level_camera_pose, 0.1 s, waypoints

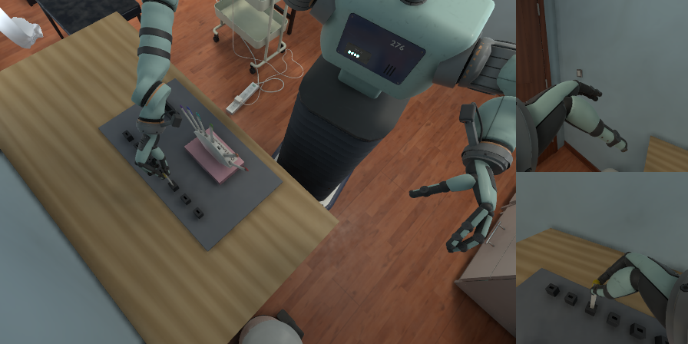R -191 712 286, 42 83 -37, -72 6 -69, 0, tips 13 30 106, 14 44 106, 5 34 57. L 313 435 114, -76 54 -36, -19 35 92, 81, tips 13 10 103, 18 -89 104, 3 -89 105. Base. Camera 829, 7 92 39, 100 -8 0
R452678321542583463428506431000t500500500i500500500m500500500 L578609279424554464481535592081t500500500i500500500m500500500 B500500500

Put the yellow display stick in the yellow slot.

R452675322543583464429506430000t501508498i501495498 L579609279424554464481535592081 B500501500
